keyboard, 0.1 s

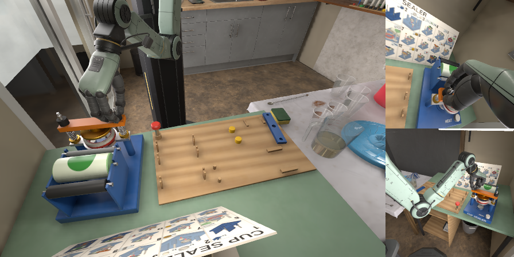R -230 329 410, 0 100 0, -36 0 -93, 15, tips 19 38 148, 31 73 150, 8 71 150, -14 52 68. Camera 1328, -1 69 72, 100 1 0

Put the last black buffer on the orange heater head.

> x15 thumb -1 -3 1 index 0 1 0 middle 0 1 0
